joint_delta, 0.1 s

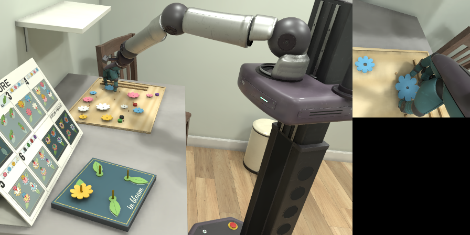R joints 42 91 -40 42 64 22 -21, 474 -614 841, 0 0 -100, 45 -90 0, 35, tips 15 12 124, 15 81 126, 6 44 74, -10 40 66, -21 39 59. Torso joints 830. Base. Camera 660 720 1429, -33 -82 -48, -94 31 11

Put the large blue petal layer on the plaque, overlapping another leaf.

R500501499498500500502499t500503500i500497500m500500500r500500500l500501500 B500500500
